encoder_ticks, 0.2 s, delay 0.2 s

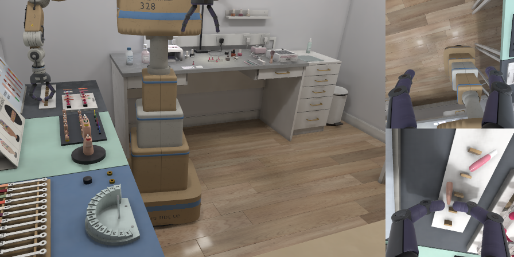R joints 7 83 -71 84 -25 -2 -25, 124 -590 777, 0 1 -100, -39 92 0, 12, tips 0 -16 129, 0 12 129. L joints 125 12 -104 91 -84 33 -103, 386 135 1186, 0 0 -100, 0 -100 0, 126, tips 0 75 146, 0 -74 147. Torso joints 612. Base. Camera 1801 -176 1412, -88 19 -43, 18 98 5
2130,2991,1236,3006,1761,2029,1767,12,0,-16,129,0,12,129,3465,2180,868,3081,1096,2427,874,126,0,75,146,0,-74,147,612,0,0,2048

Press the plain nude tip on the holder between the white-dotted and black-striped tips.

2125,2981,1237,2994,1764,2028,1796,15,0,-15,129,0,15,130,3465,2179,867,3079,1096,2427,873,126,0,75,146,0,-74,147,612,0,0,2048
